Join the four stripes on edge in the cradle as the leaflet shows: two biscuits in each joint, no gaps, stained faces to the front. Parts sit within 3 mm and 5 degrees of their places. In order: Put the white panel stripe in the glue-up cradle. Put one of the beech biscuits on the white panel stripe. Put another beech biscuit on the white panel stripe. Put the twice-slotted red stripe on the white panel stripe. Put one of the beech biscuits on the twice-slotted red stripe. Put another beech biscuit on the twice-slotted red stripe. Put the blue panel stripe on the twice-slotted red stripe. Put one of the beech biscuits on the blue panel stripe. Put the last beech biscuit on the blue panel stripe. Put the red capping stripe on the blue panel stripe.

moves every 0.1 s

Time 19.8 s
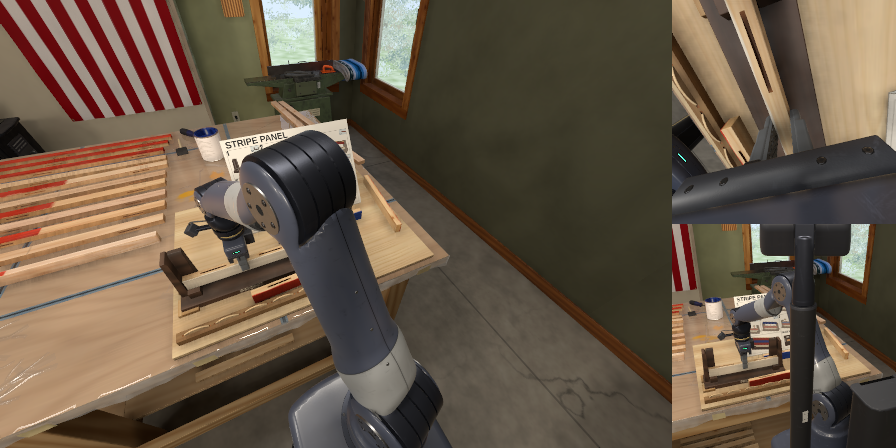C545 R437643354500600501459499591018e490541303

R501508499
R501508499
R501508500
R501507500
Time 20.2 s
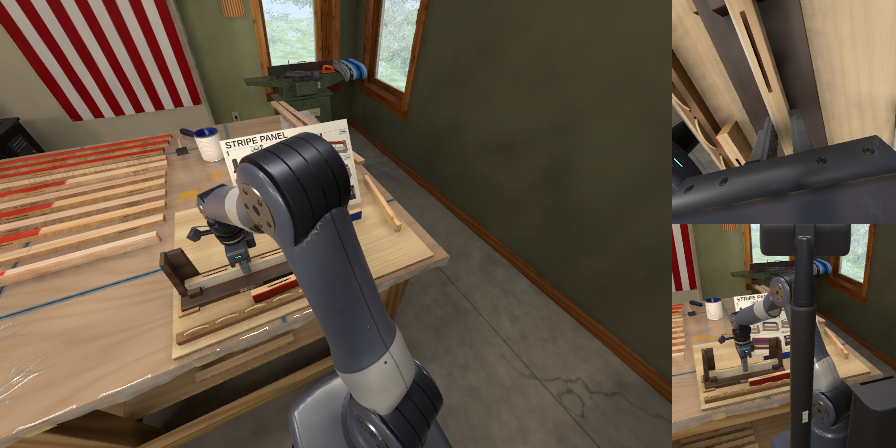C545 R437647353500600501459499591018e489542304

hold
R501505500
hold
hold
R501505500499500500511
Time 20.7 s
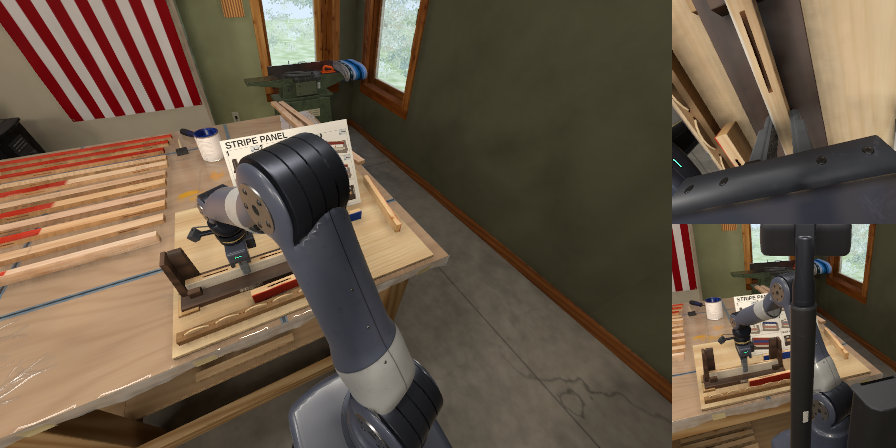C545 R437647354500600501459499591018e488542304

hold
hold
hold
R501493499
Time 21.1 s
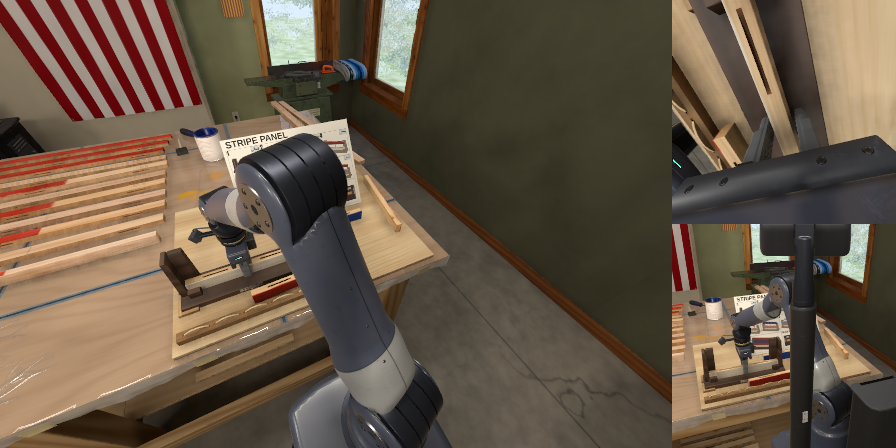C545 R437648353500600500459500591029e488543305

R501485500
R503477495
R508472485
R513476472
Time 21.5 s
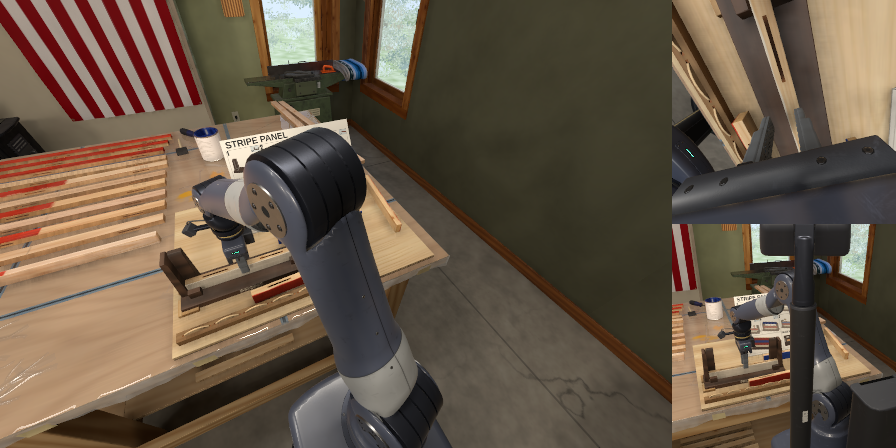C545 R439638349499600501459499591029e492539300

R518486461
R521497456
R521505456
R517510463
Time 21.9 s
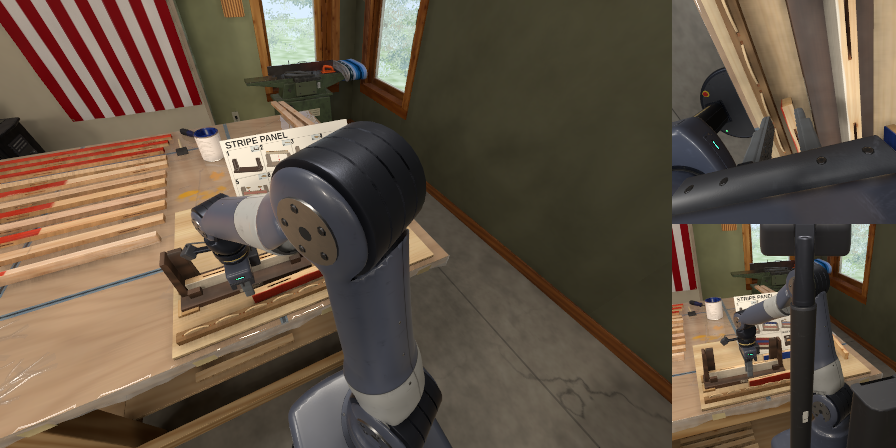C545 R447638331499600501459499591029e502533288

R511513476
R506512488
R503506496
hold
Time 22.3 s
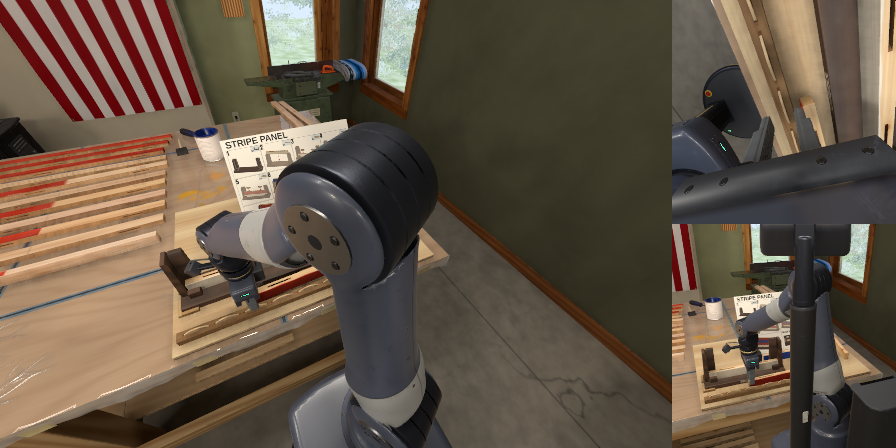C545 R449642326500600500459499591029e504532286

hold
R502506501500500500488
R503513501
R503515501
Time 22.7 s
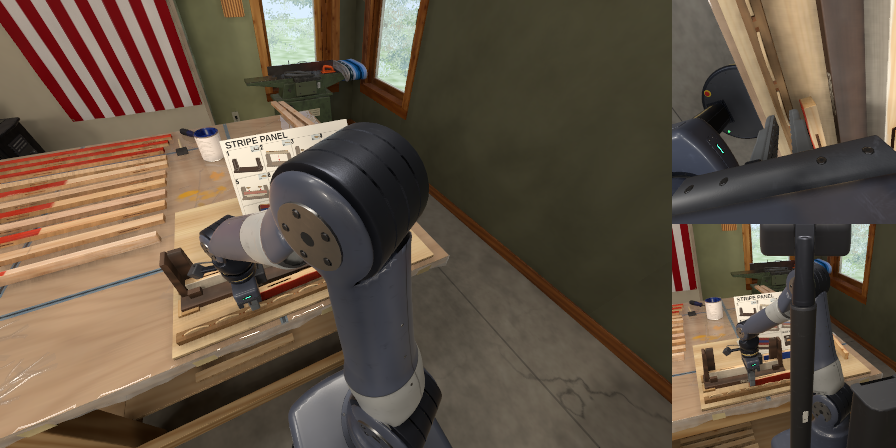C545 R450645326500600500459500591017e502533287

R502513501
R501511501
R501509500
R501505500
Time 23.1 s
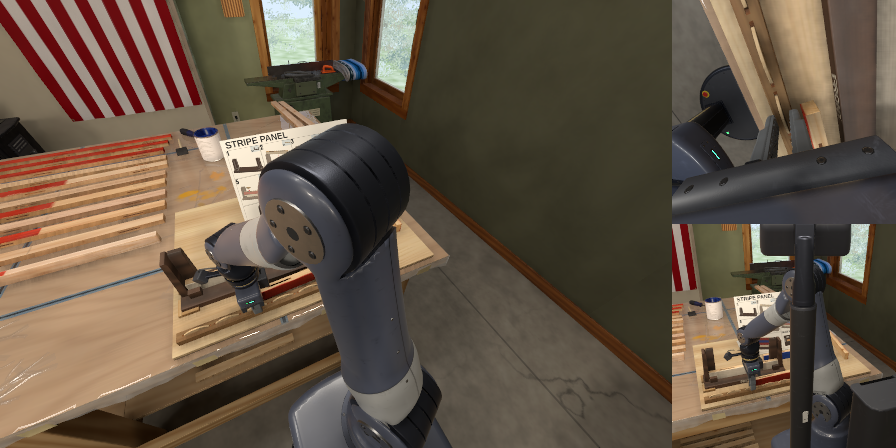C545 R450650327500600500459500591017e500534289

hold
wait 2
R501499500500500500483
hold
hold
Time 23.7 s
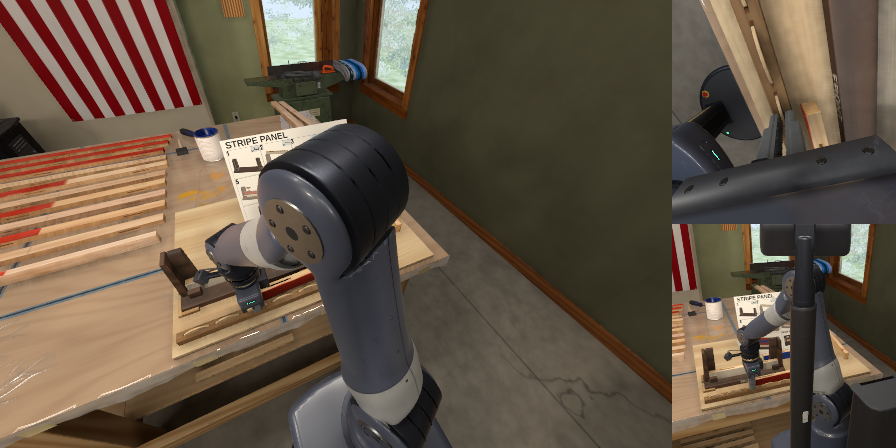C545 R450650327500600500459499591003e499534289

hold
R500496500
R500489500
R497482502
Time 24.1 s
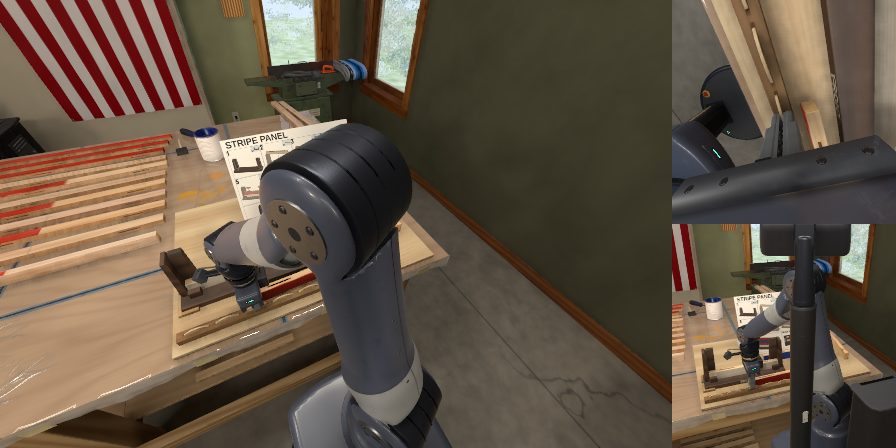C545 R450648326500600500459500591002e500533289

R490477507
R481475513
R472477519
R466480523
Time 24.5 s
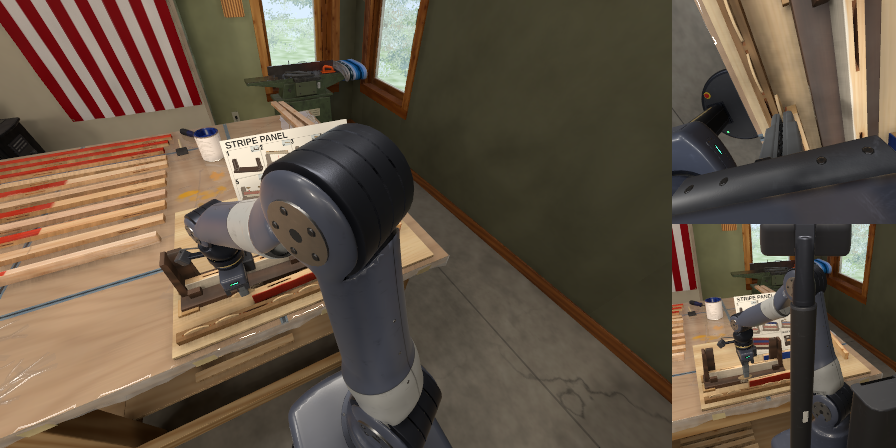C545 R442638332500600500459500591002e499534290

R464484525
R465488524
R466493524
R472500519
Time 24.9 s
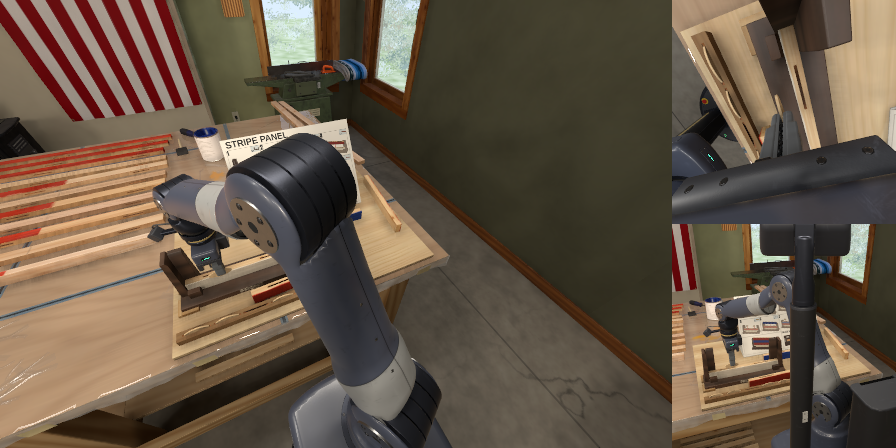C545 R426632342500600500459500591002e488540297

R481507513
R491508507
R498504502
hold
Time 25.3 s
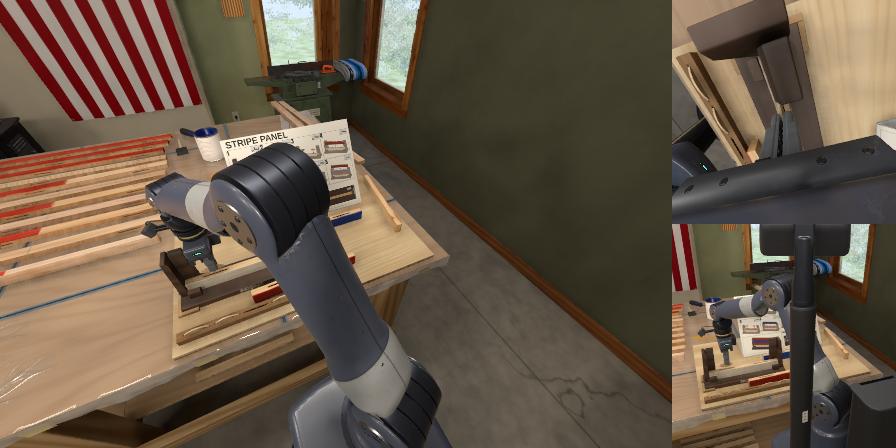C545 R421635346500600500459500591002e483543300

hold
hold
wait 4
R502502500
R502505501
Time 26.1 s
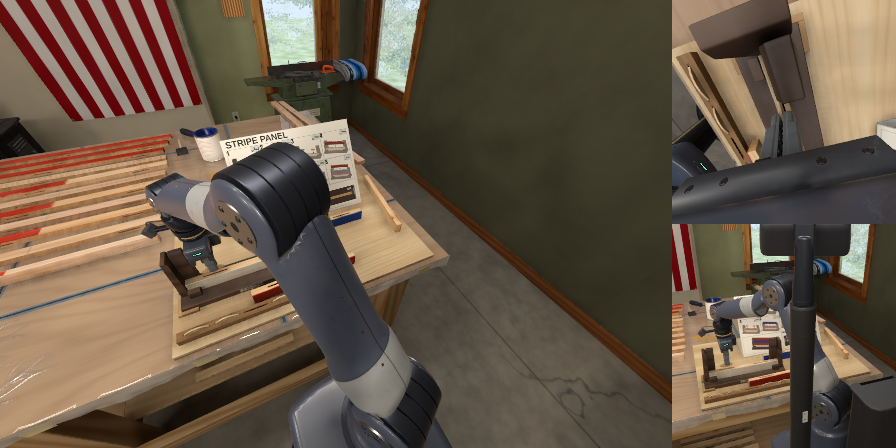C545 R421636346500600500459499591002e483543300

R501506501
R501506500
R501506499
R501506499
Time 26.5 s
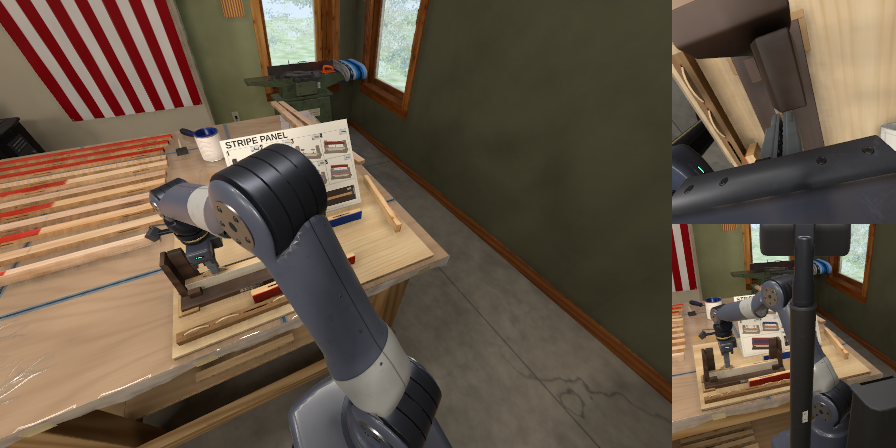C545 R421639346500600500459499591002e483544301

R501506500
R502506500
R502504500
hold
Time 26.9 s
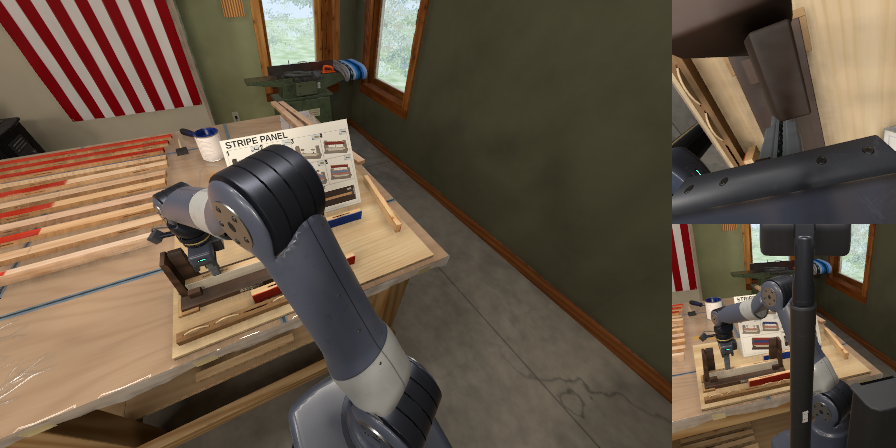C545 R421641346499600500459499591002e482544302

hold
R501501499501500499511
R501500499
hold
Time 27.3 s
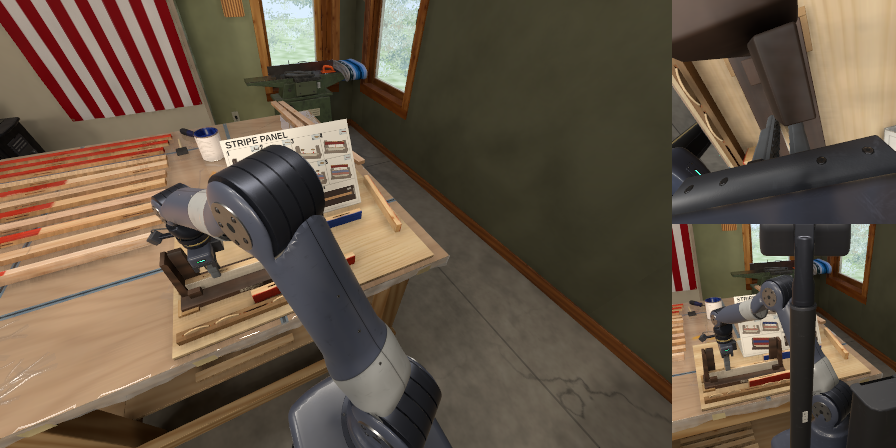C545 R421641346500600501459499591013e482544301

R502496500
R503487500
R507479499
R522478494
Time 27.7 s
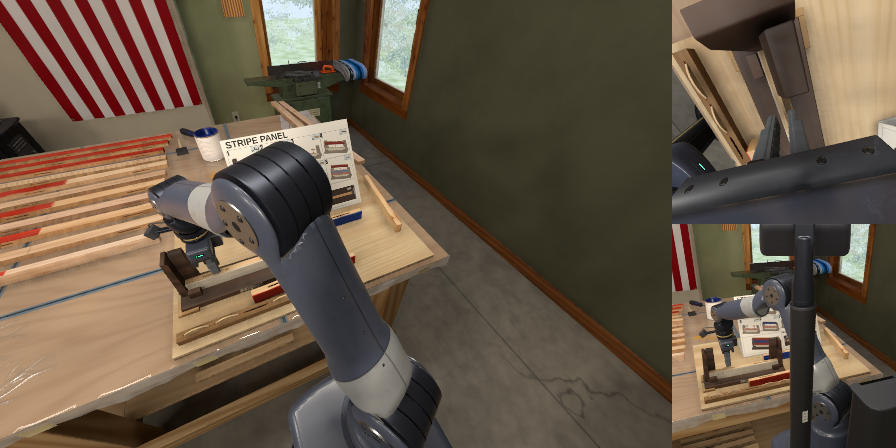C545 R423635346500600501459499591013e484543300

R539483488
R547490486
R550497485
R550503485
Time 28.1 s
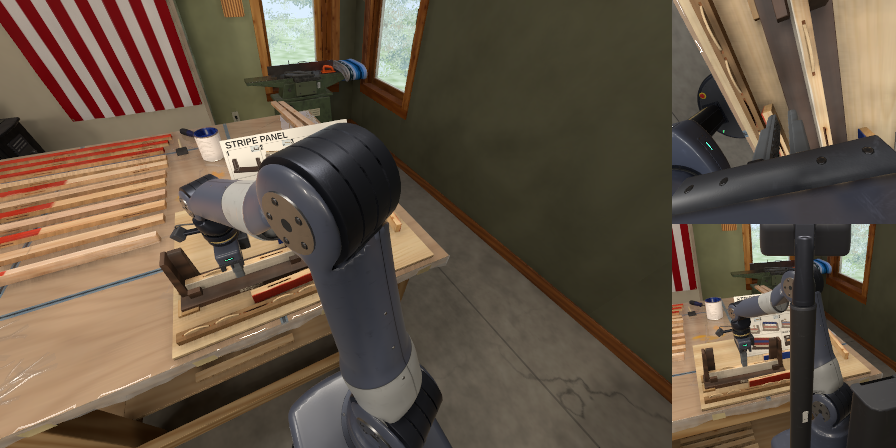C545 R443632340500600501459499591013e498535292

R551507485
R548512486
R543515487
R531517491
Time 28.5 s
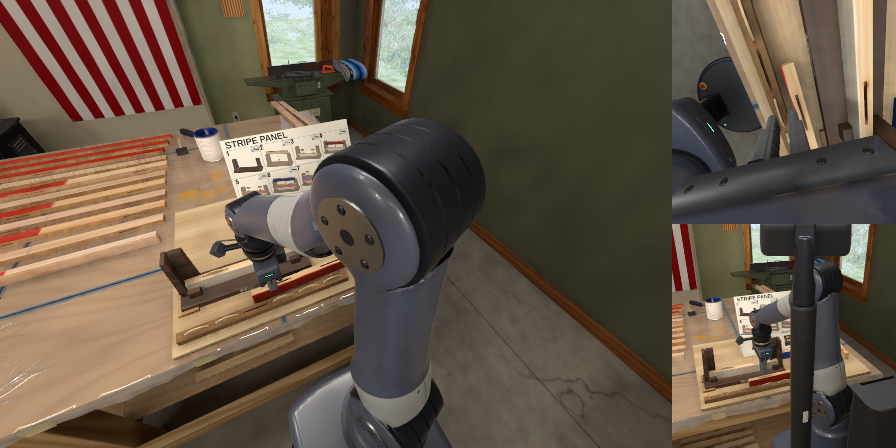C545 R462638334500600501459499591013e510531285

R518517495
R508511498
hold
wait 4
R500500501
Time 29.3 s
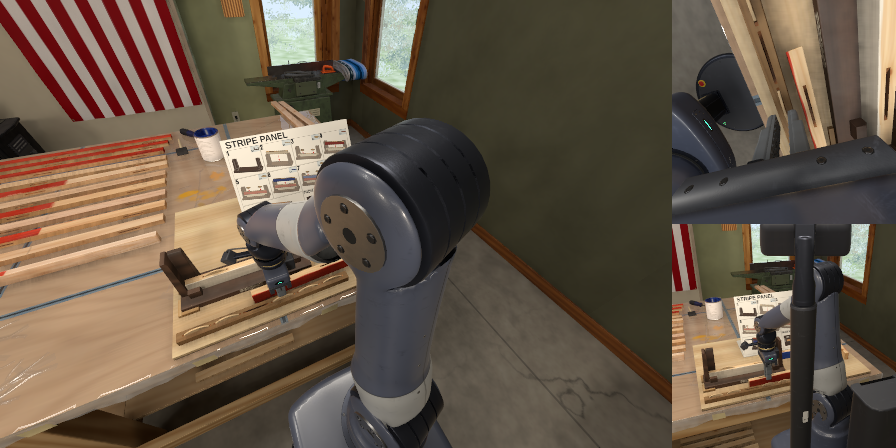C545 R465642333500600501459499591013e511531285

hold
hold
hold
R501507500
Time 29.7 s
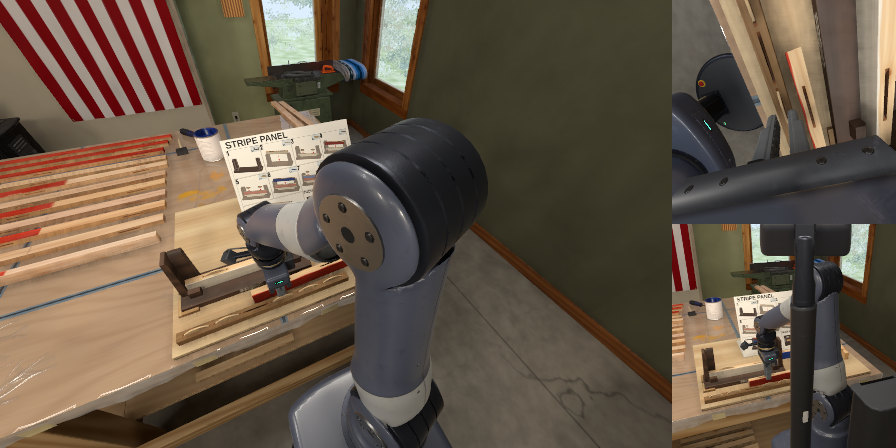C545 R465642333500600501459499591013e510531285

R501513500
R501515499
R501513499
R501511500
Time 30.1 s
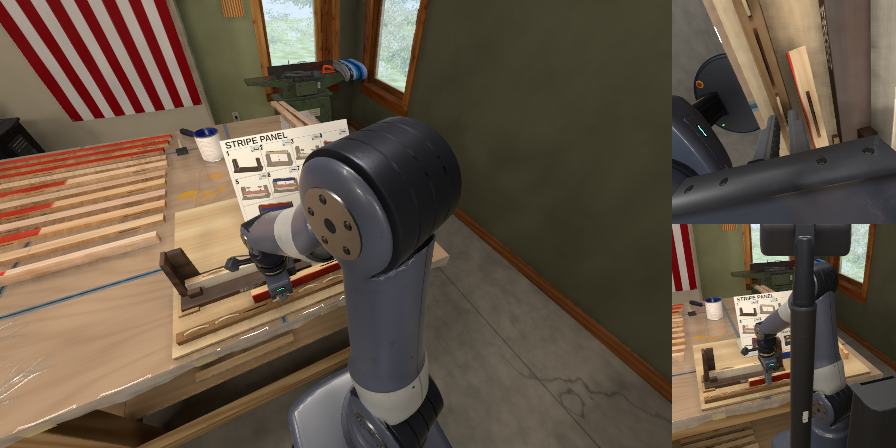C545 R465648333500600501459499591013e508532288

R501509500
R501505500
hold
hold
R501500500499500500486
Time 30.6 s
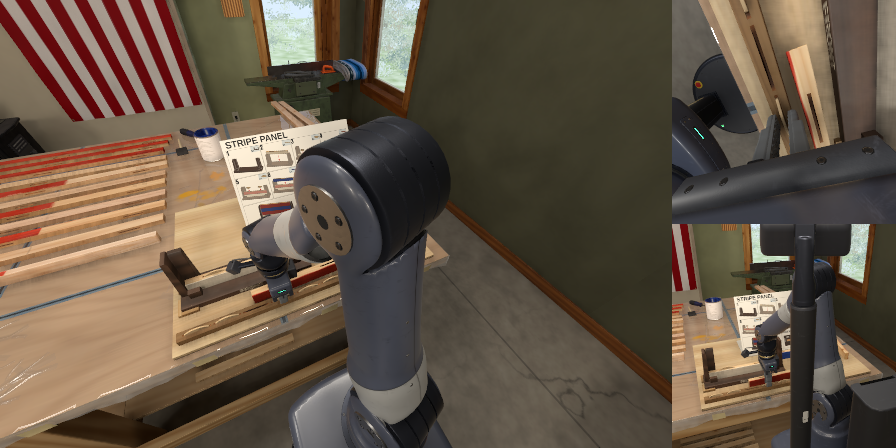C545 R465650333500600501459499591013e506532289

hold
hold
hold
R500495500
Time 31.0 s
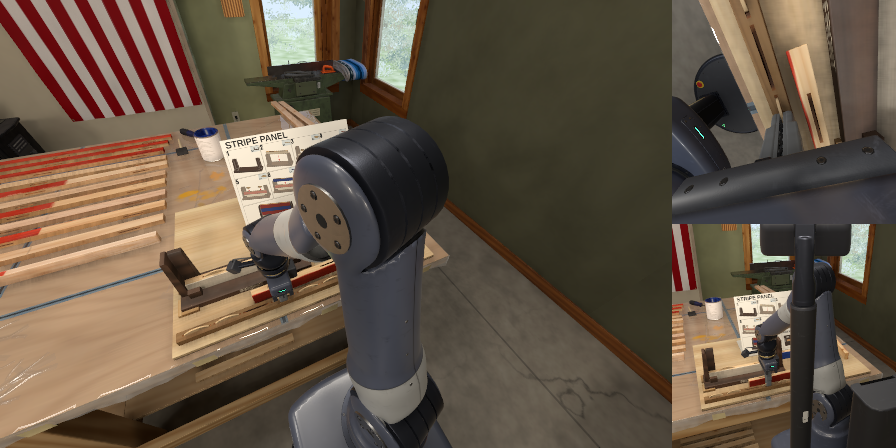C545 R465650333500600500459500591002e506532290

R500487500
R498479506
R494474516
R490473527
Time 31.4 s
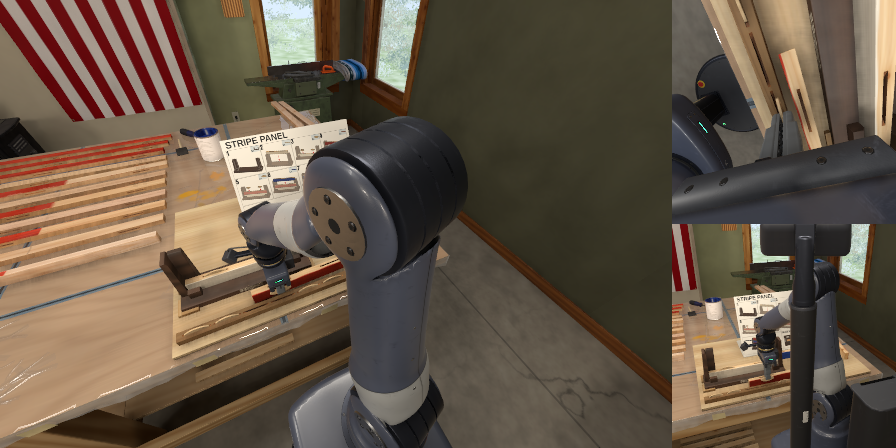C545 R464642337500600500459500591002e508531288

R486475537
R484481543
R483487544
R486495537
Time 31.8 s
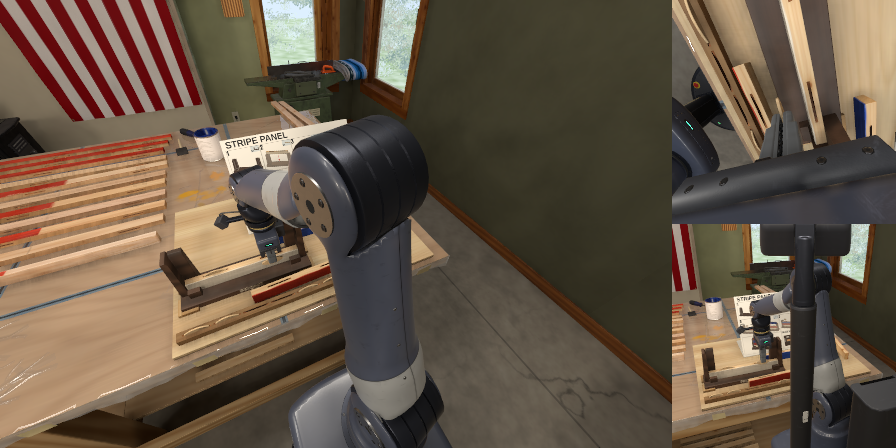C545 R457634354500600500459500591002e503534296

R490503525
R495507513
R499504505
hold
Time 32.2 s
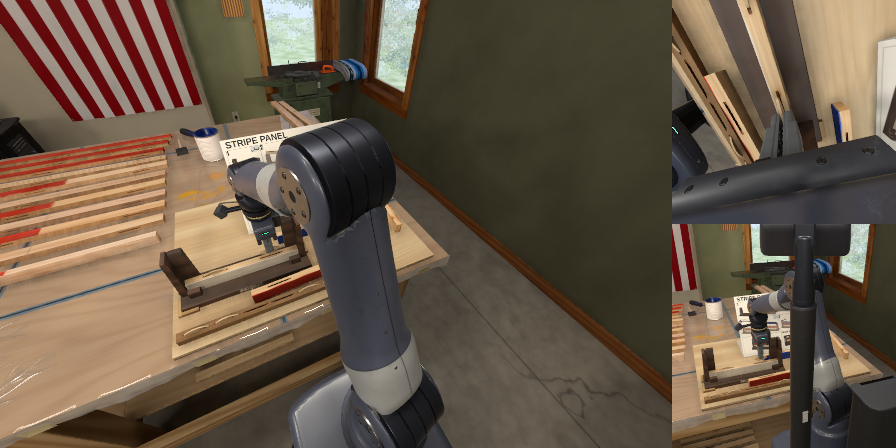C545 R454635361500600500459500591002e499537302

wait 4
R501499499
hold
hold
hold
R501502499
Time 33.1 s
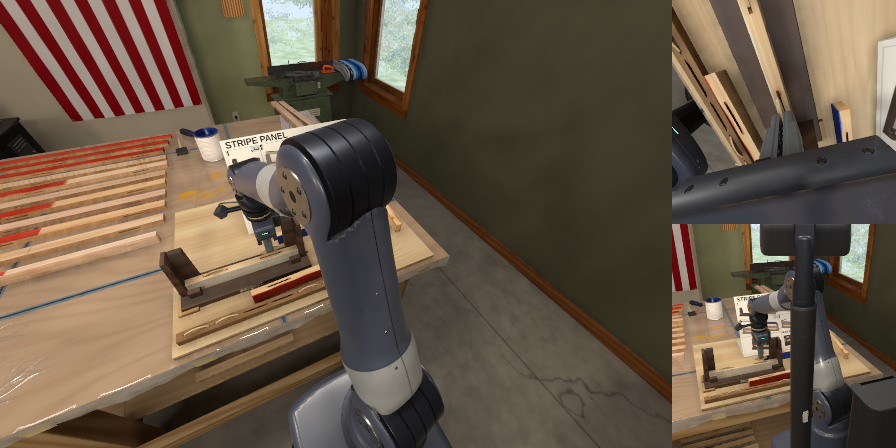C545 R454635361500600500459500591002e500537302

R502505499
R501507500
R501506500
R501506500
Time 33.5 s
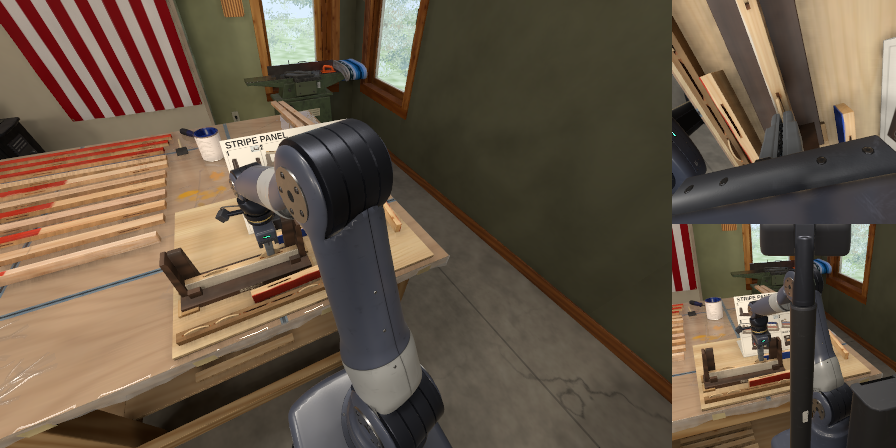C545 R454638361500600500459500591002e499538303

R501506500
R501506499
R501506499
hold
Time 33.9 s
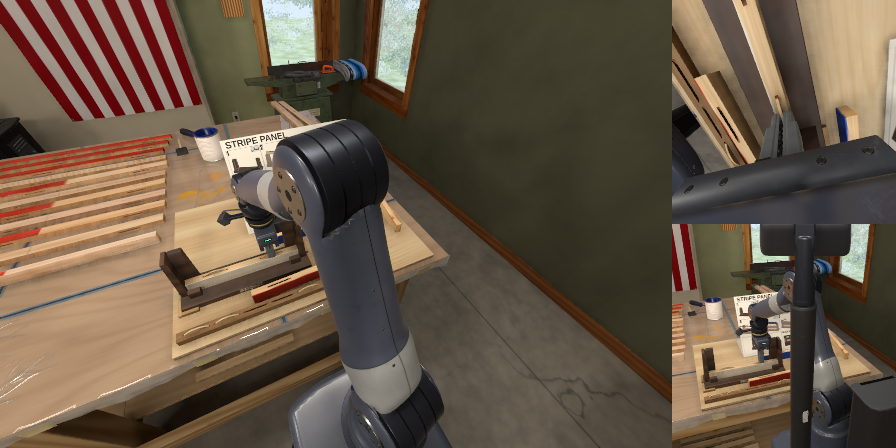C545 R454641361500600500459500591002e498538304

hold
R501500500500500500525
hold
R501499499
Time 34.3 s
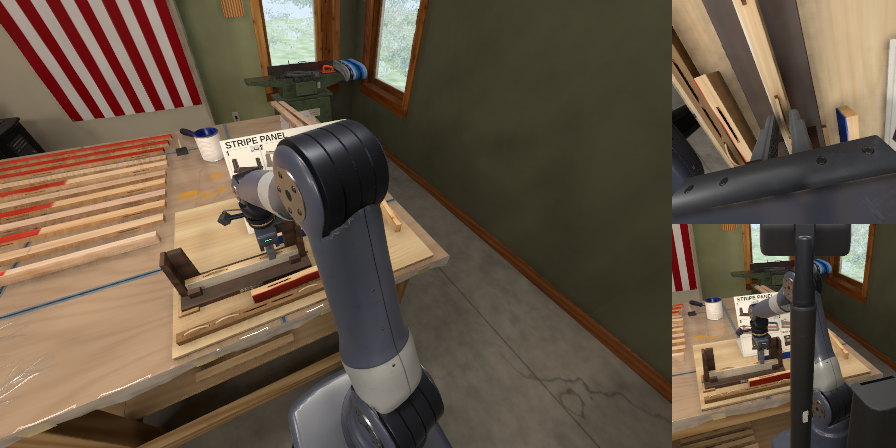C545 R454641361500600500459500591021e498538304

R501496499
R502488499
R505481497
R518481489
